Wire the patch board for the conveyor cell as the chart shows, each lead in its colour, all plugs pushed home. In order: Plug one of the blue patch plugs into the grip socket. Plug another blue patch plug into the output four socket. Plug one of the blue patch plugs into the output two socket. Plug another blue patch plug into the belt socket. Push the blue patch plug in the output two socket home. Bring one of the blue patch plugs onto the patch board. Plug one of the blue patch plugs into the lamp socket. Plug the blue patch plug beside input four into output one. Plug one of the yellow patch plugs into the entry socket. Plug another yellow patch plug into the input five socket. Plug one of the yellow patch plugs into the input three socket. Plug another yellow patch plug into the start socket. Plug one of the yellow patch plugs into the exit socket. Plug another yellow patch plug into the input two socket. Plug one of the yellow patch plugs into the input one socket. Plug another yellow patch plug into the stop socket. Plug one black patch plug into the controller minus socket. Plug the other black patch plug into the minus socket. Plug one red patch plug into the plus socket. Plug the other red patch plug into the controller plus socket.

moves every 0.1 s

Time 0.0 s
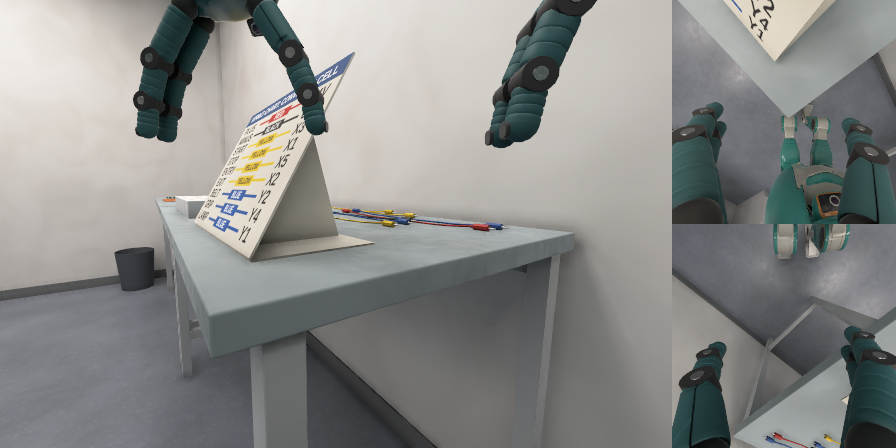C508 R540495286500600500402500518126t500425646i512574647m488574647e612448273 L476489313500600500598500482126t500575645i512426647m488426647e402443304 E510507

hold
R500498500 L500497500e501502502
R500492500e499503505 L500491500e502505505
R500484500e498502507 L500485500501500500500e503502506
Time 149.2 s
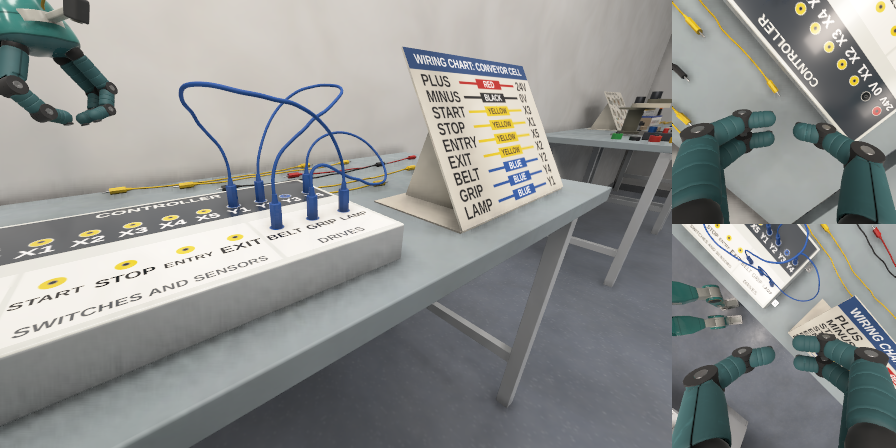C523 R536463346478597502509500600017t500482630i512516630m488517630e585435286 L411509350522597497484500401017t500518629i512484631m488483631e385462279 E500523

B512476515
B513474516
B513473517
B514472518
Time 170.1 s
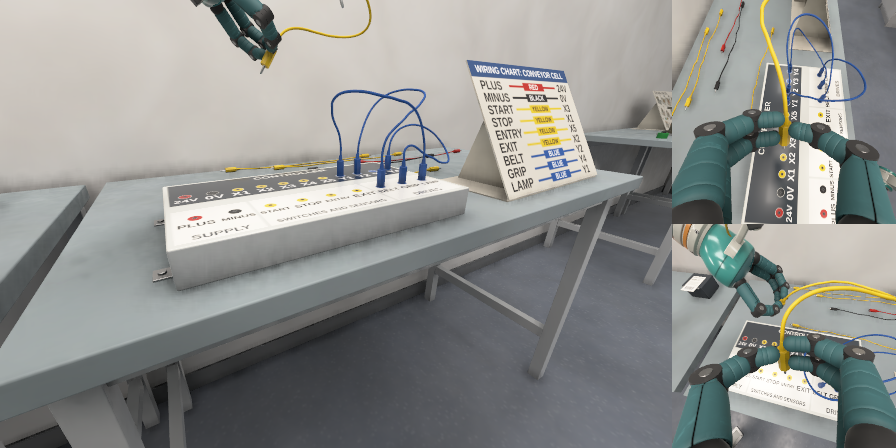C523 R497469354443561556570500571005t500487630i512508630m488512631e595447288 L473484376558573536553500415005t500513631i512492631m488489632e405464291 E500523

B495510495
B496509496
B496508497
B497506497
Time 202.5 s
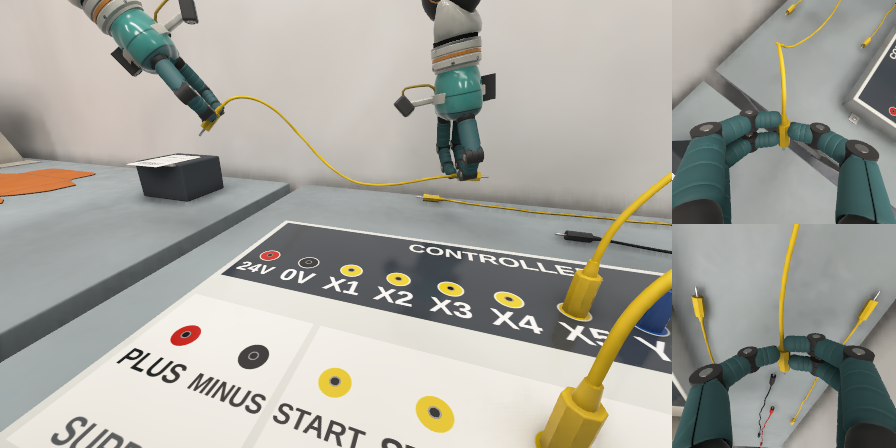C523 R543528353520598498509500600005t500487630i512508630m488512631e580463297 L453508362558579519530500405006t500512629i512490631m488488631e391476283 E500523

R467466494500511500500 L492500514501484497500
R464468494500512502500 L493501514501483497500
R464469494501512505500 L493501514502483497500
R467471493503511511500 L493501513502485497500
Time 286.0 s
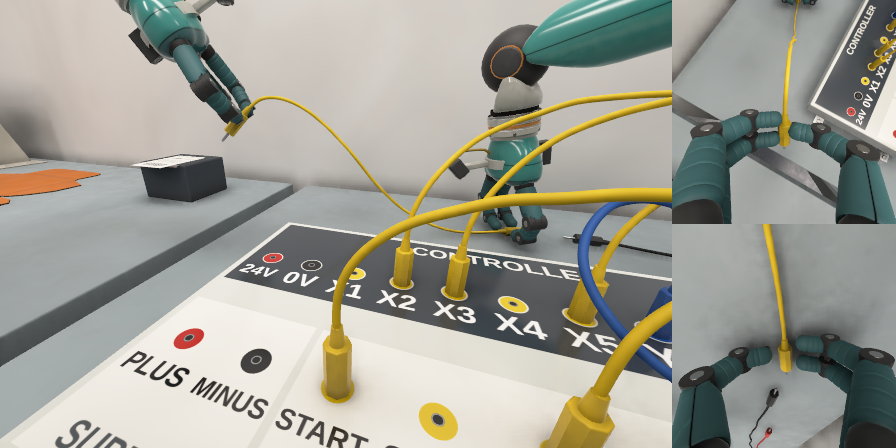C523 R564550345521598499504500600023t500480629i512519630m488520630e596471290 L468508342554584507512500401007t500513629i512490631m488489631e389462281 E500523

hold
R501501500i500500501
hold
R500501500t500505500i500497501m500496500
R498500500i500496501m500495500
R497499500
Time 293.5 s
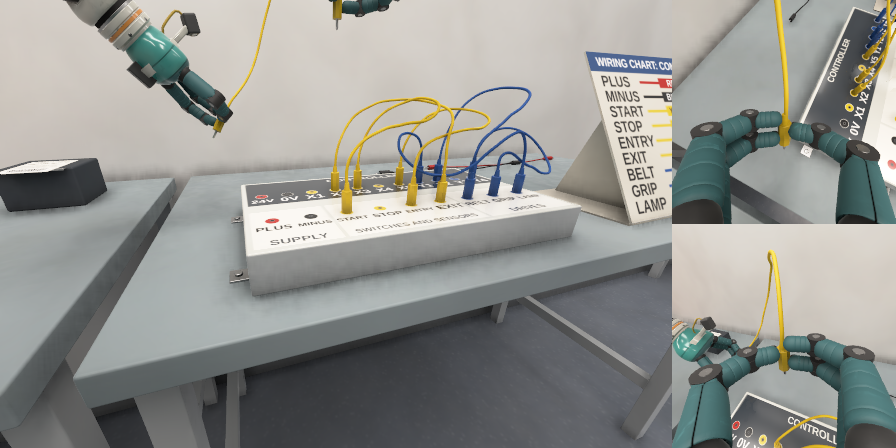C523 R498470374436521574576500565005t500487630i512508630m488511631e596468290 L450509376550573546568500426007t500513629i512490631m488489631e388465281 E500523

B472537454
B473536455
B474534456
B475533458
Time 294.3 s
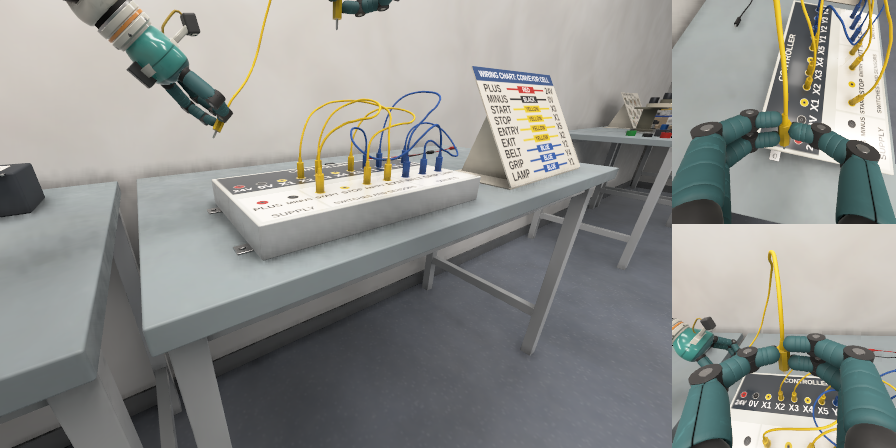C523 R498469374436521574576500565005t500487630i512508630m488511631e596468290 L450509376550573546568501426007t500513629i512490631m488489631e388465281 E500523

B483522472
B485519475
B487517478
B488514482
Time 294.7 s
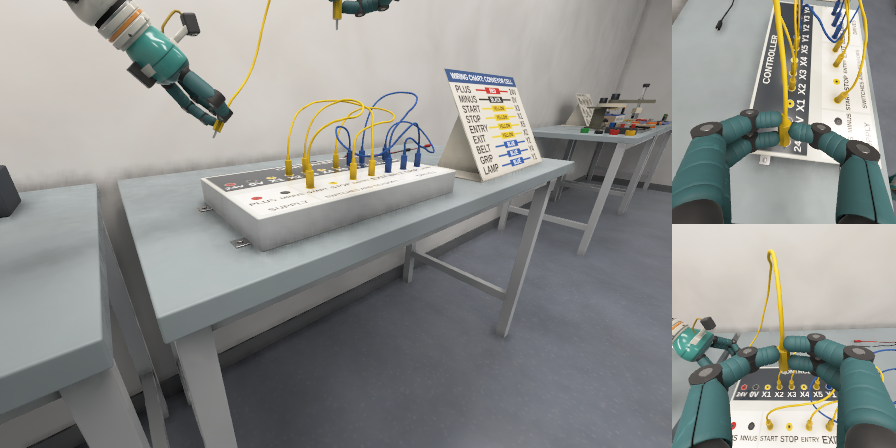C523 R498469374436521574576500565005t500487630i512508630m488511631e596468290 L450509376550573546568501426007t500513629i512490631m488489631e388465281 E500523

B491511485
B493509489
B495506493
B498503497
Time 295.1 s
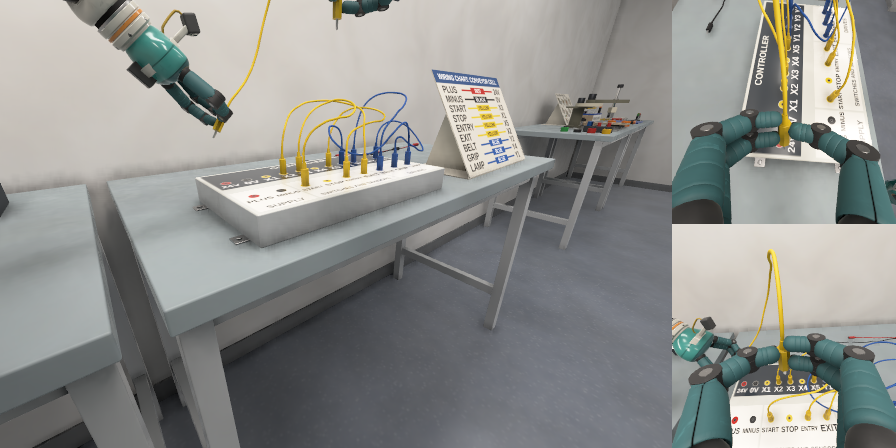C523 R498469374436521574576500565005t500487630i512508630m488511631e596468290 L450509376550573546568500426007t500513629i512490631m488489631e388465281 E500523

hold
hold
hold
hold
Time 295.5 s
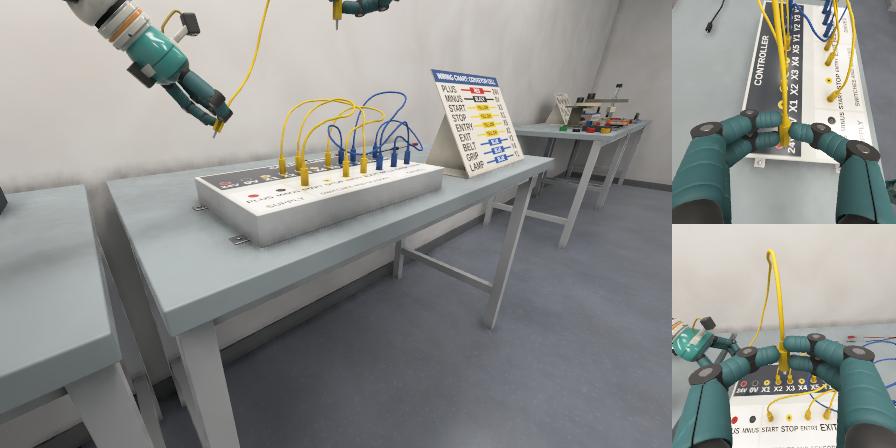C523 R498470374436521574576500565005t500487630i512508630m488511631e596468290 L450509376550573546568500426007t500513629i512490631m488489631e388465281 E500523

hold
R502514498 L502502502503500497500
R503530497 L504504504506500494500
R504541496500500499500 L505505505507500492500
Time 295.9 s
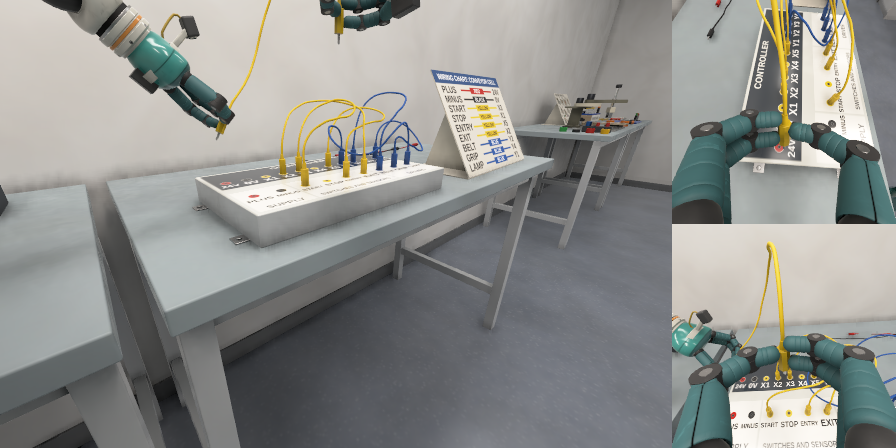C523 R498476373436521574576500565005t500487630i512508630m488511631e597473289 L451510377553569549568501426007t500513629i512490631m488489631e387468280 E500523

R504544495e505530494 L506505506508500491500
R505547494e505531492 L506506507509500491500
R505547495e503533491 L506506507510500490500
R504546495499500499500e501534491 L506506507510500490500
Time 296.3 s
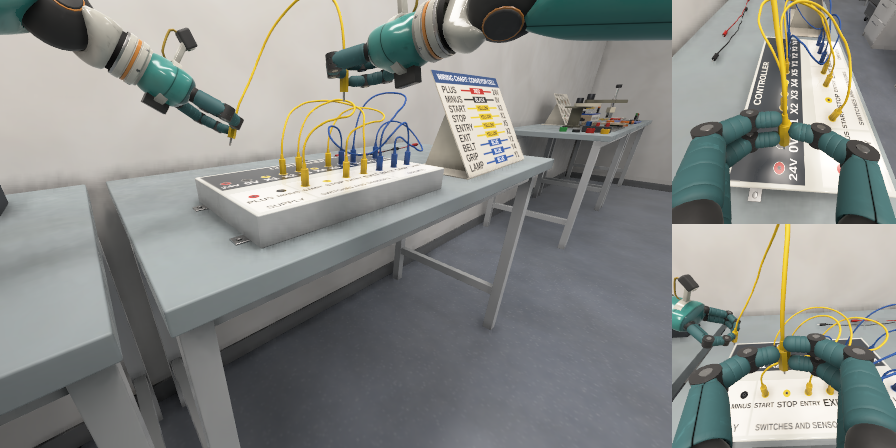C523 R500496371436521574576499565005t500487630i512508630m488511631e599487286 L454512380562554557568501426006t500513629i512490631m488489631e386476278 E500523

R503546496e499533491 L506508507510500490500
R501541500e496530492 L507507507510500490500
R498536503e492526495 L506506507509500490500
R494530507e488520498 L507508508508500491500
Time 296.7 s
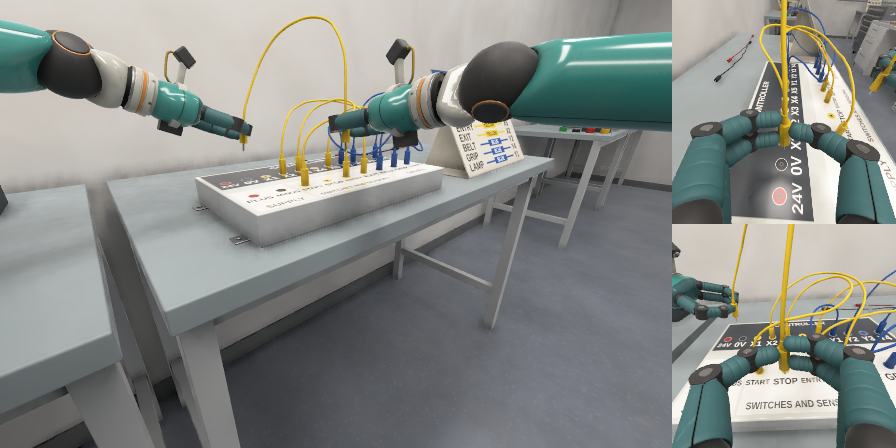C523 R501514371436523574576499565005t500487630i512508630m488511631e597500283 L457515383569535564567502426006t500513629i512490631m488489631e387489277 E500523

R492524510e485515502 L507510508507500492500
R489515513 L507511508506500494500
R487510515 L507513507504499496500
R486503515 L507510507503499498500
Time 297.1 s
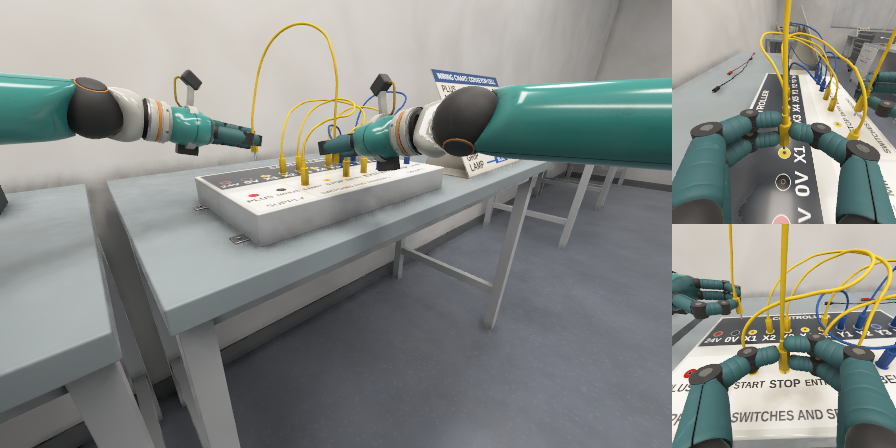C523 R496522376436522574576499565005t500487630i512508630m488511631e590504285 L461519387571523566568502427006t500513629i512490631m488489631e393502277 E500523

R489503512 L506510506501500499500
R494502507 L504506503
hold
hold
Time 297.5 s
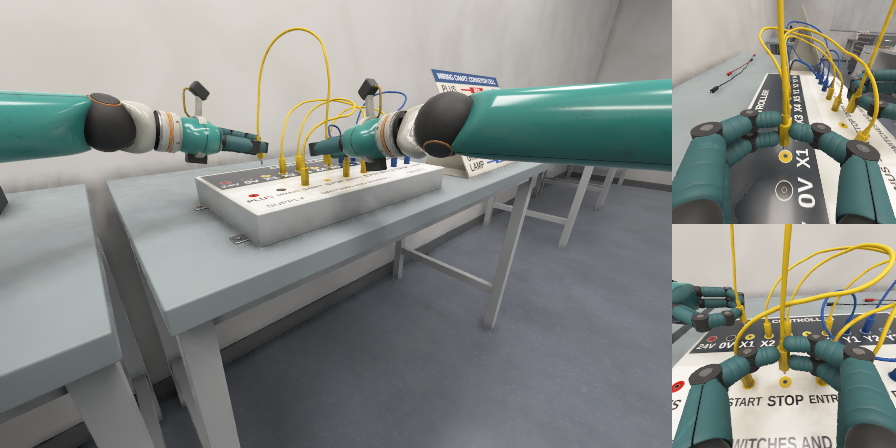C523 R493523380437523574576499565005t500487630i512508630m488511631e585504287 L462522388572522566568502426006t500513629i512490631m488489631e397505278 E500523

hold
hold
R501505499 L500506499501500499500
R502510497 L500511498
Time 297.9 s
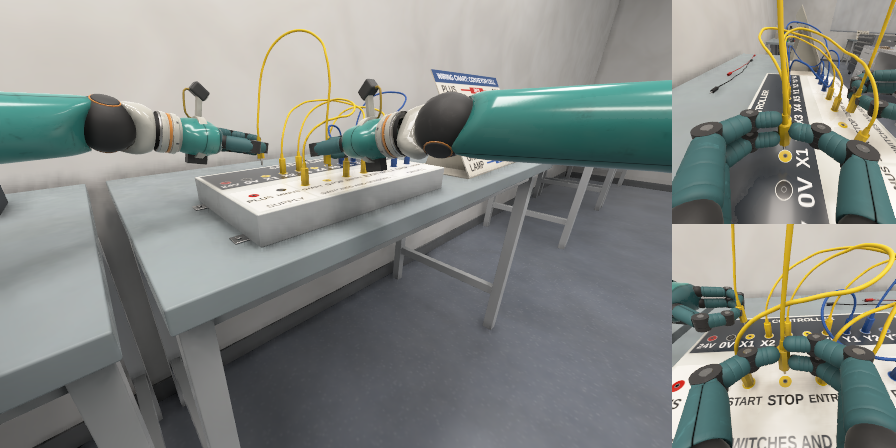C523 R493524379437523574576499565005t500487630i512508630m488511631e585504287 L462523388572521567568502427006t500513629i512490631m488489631e397506277 E500523

R500512499 L501512499
R497508502 L503509502
R497507502 L502507502
R500504501 L501504501
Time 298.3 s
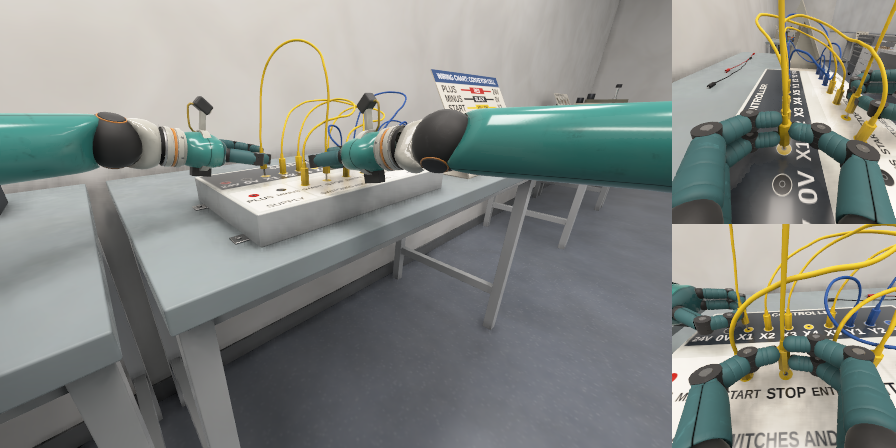C523 R493528379437523574576499565005t500487630i512508630m488511631e584507286 L463527388572521567568502426006t500513629i512490631m488489631e399509277 E500523

R500502500 L500502500
R500503499t500517488i500488493m500484491 L499502500
R500502499t500515490i500490494m500486492 L499501500
Rt500516488i500489493m500484491
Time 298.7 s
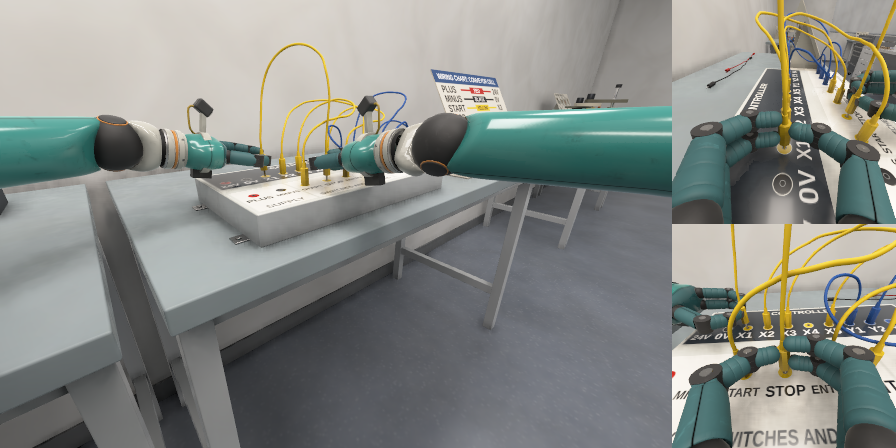C523 R493528379437522574576499565005t500487630i512508630m488512631e584508286 L463528388572520567568502426006t500513629i512490631m488489631e400509277 E500523

Rt500518487i500487492m500483490
Rt500520485i500486491m500481489
hold
R500503500 L499503500
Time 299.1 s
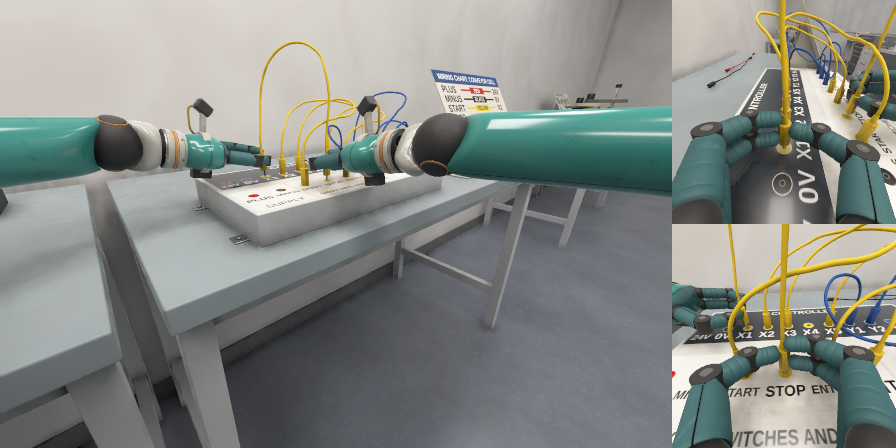C523 R493528379437522574576499565005t500487630i512508630m488512631e584508286 L463528388572520567568502426006t500513629i512490631m488489631e400509277 E500523

R500505500 L499505500
R500507500 L500507500
R500508500 L500508500500500500500
R499508500 L499509500
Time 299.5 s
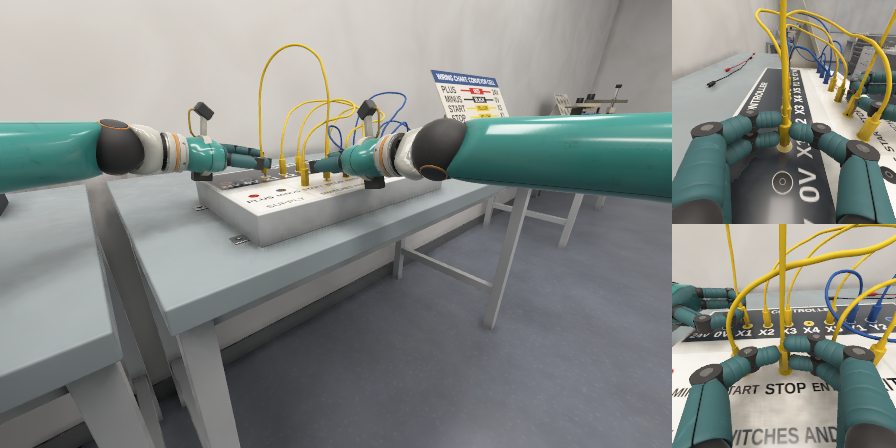C523 R493530380436522574576499565005t500488630i512508630m488512632e583509285 L463529388572520567568502427006t500513629i512491631m488489631e401511277 E500523

R500510500 L499509500
R500512500 L499512500
R500513501 L499514500
R500515501 L499515500
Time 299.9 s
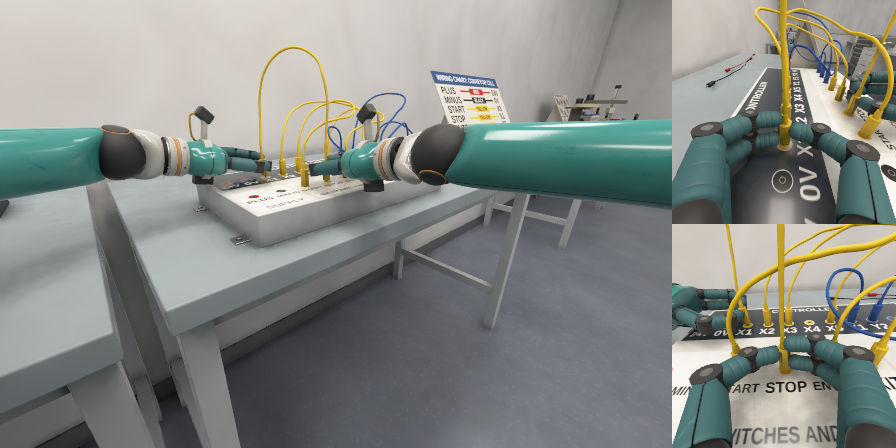C523 R493531380436522574576498566005t500488630i512508630m488512632e582510285 L463530389572519567568502427006t500513629i512491631m488489631e402512277 E500523

L499515500t500482487m500516490
R500501501 L499501501499500500500
hold
hold
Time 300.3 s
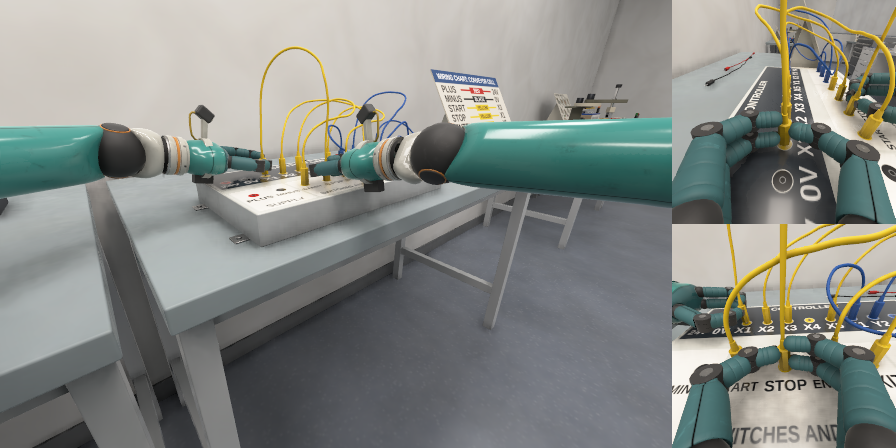C523 R493531380436523574576499565005t500488630i512508630m488512632e583509285 L463530389572520567568501426006t500513629i512491631m488489630e401511277 E500523

hold
hold
hold
R500503500 L498509499502500498500
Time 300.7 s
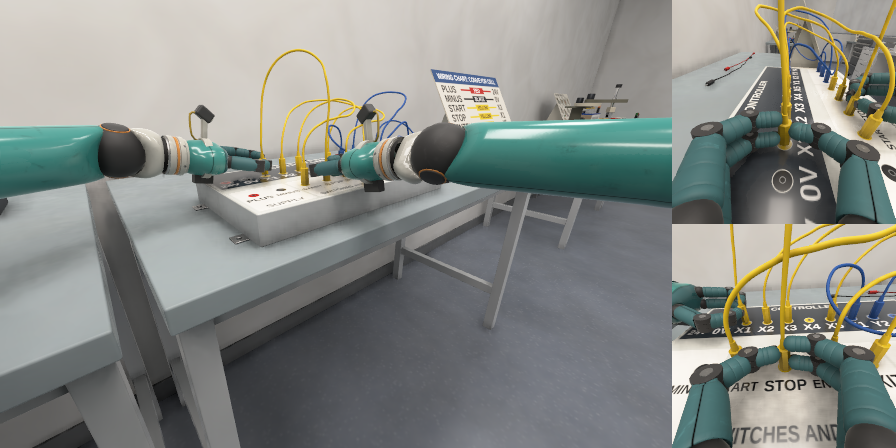C523 R493531380437523574576499565005t500488630i512508630m488512632e583509285 L463530389572520567568502426006t500513629i512491631m488489631e401511277 E500523

R500504500 L497515499504500497500
R500505500 L498517498504499500500
L499516498503499505500
L500516499500500508500
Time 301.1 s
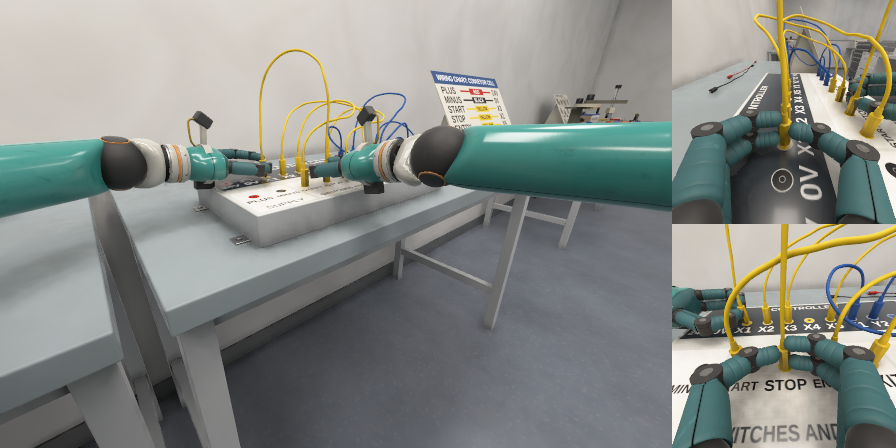C523 R493532380436522574576499565005t500488630i512508630m488512632e582510285 L464530389572514568568507427006t500513629i512490631m488489631e403515276 E500523

L500516500496500508500
L500515501493500506500
L500512501492500503500
L499512501492500500500
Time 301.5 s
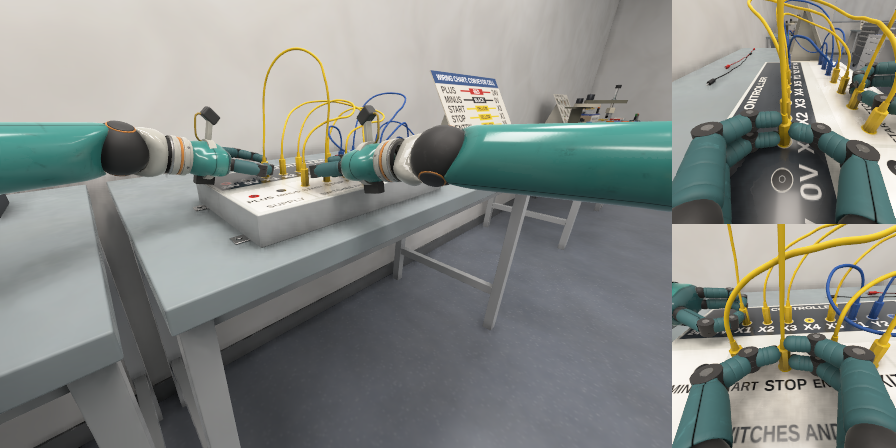C523 R493531380436522574576498565005t500488630i512508630m488512632e582510285 L464531389570525567568506427006t500513629i512490631m488489631e401509278 E500523

L498512502492500497500
L497512501494500494500
L496513501498500492500
L496513500502500493500
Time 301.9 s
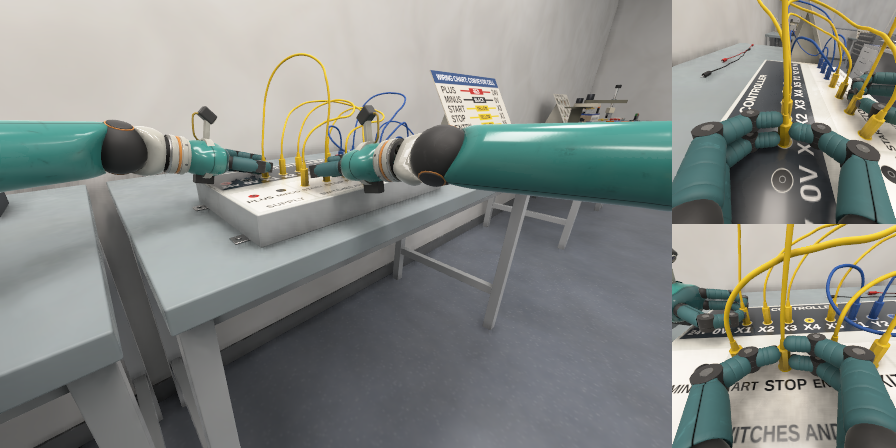C523 R493531380436522574576498565005t500488630i512508630m488512632e582510285 L463531389572522565567496426006t500513629i512491631m488489630e402510279 E500523

L496513498504499495500
L497513498503499501500
L499514499501500506500
R500505501 L499514499500500505500
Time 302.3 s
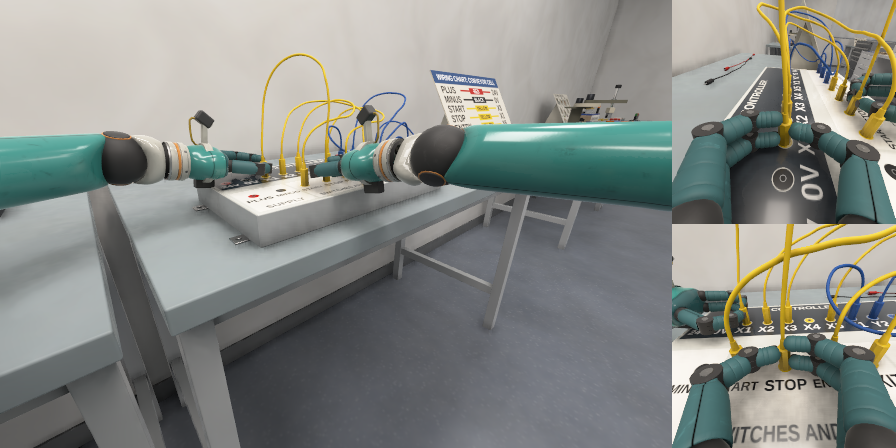C523 R493531380436522574576498565005t500488630i512508630m488512632e582510285 L464531389572518567568501426006t500513630i512491631m488489630e403513277 E500523

hold
hold
hold
hold
hold
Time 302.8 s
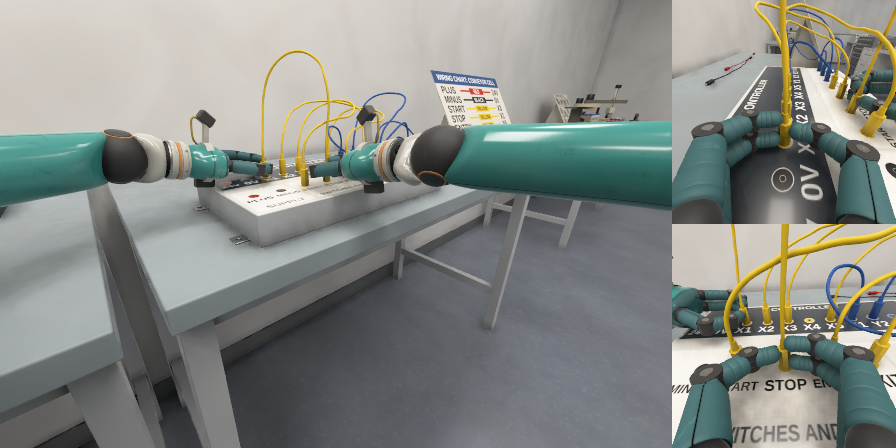C523 R493531380436522574576499565005t500488630i512508630m488512632e582510285 L464531389572519567568502427006t500513630i512491631m488489630e403513277 E500523

R500503500t500518487i500487492m500482490 L498507499t500490494i500508495m500508496
R500501500t500509493i500495496m500491494 L499502500t500499500i500501500m500501500
R500500500t500499498i500505500m500501498 L499500500t500502500i500499500m500499500
Rt500495499i500509500m500505498 Lt500503500i500497500m500497500
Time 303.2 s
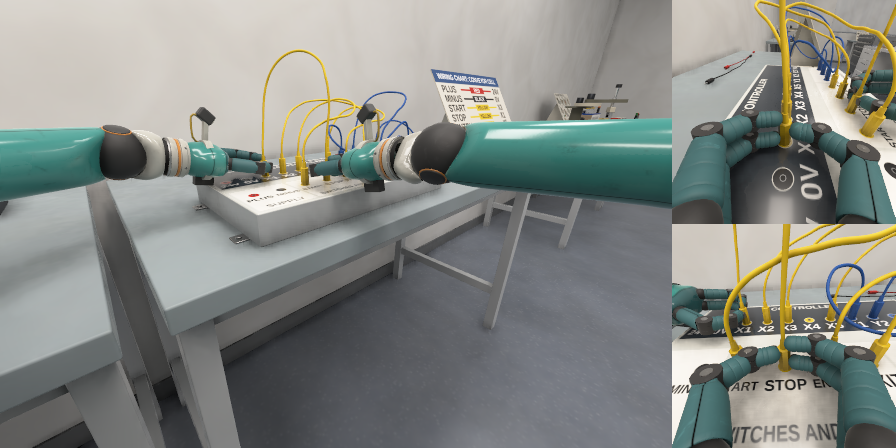C523 R493531379437523574576499565006t500488630i512509630m488512632e583510285 L463531389572520567568502426008t500514630i512490631m488489631e402512277 E500523

Rt500494500i500509501 L500500500t500504500i500496500m500495500
R501499500m500504500 L500500500500500500500t500504499i500493499
R501499499i500502500 L499499499m500497500
R502500498 L498500498t500500499i500497500
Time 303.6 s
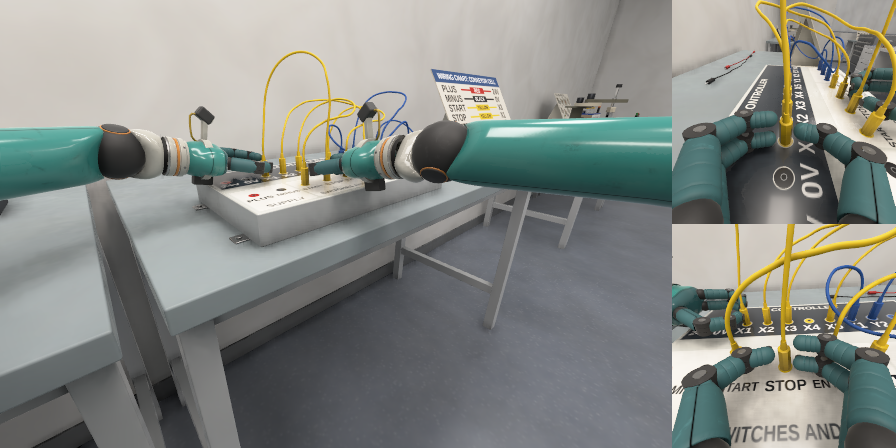C523 R493531379437523574576499565018t500482630i512517631m488517630e583509285 L463530388572520567568502427017t500519629i512484631m488484631e401512277 E500523

R505501495t500501500 L495500495t500499500i500499500
R508500491t500501500 L492499492e488497493
R510497487 L489496488
R514493484 L485493484
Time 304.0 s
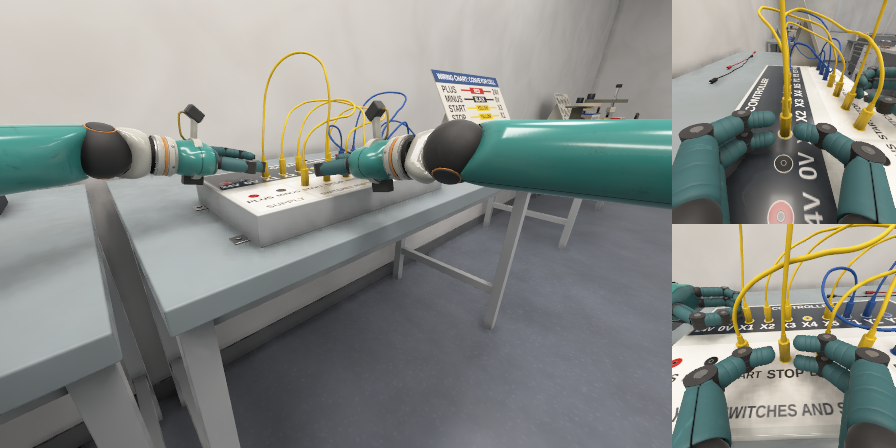C523 R496530375437523574576499565017t500483630i512517630m488517630e588510282 L460529385572520567568502427017t500518629i512483631m488484631e396511273 E500523

R517483480 L481483482
R519471478499500500500 L479471482
R518464477497499498500e532467497 L479464487500498500500
R517463477494499495500e531451502 L480465494500494500500
